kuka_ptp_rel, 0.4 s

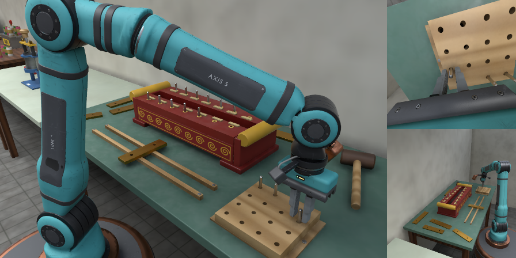R joints 58 8 106 0 66 -61, 412 -552 814, 0 0 -100, -6 100 0, 19. Camera -94 -809 1280, 57 70 -43, 76 -65 -3

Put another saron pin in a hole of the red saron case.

PTP_REL {A1 -0.01, A2 -0.31, A3 -0.77, A4 -0.03, A5 1.17, A6 0.02}
GRIP(0.0)
